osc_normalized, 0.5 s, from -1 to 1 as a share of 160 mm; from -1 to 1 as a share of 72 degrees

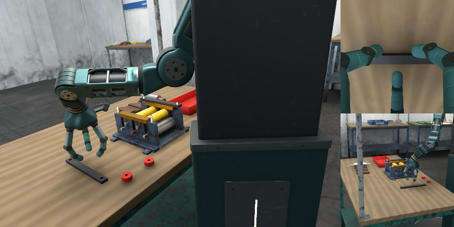R 70 447 54, 0 0 -100, -90 -43 0, 47, tips 0 -33 152, 28 16 152, -26 15 151. Base. Camera -551 96 411, 92 13 -36, 10 -99 -9

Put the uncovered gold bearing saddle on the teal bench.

[0.508, -0.344, 0.341, 0.000, -0.002, 0.003, 0.34, 0.000, 0.000, 0.000, 0.000, 0.000, 0.000, -0.007, 0.005, 0.003, 0.000, 0.000, 0.000]
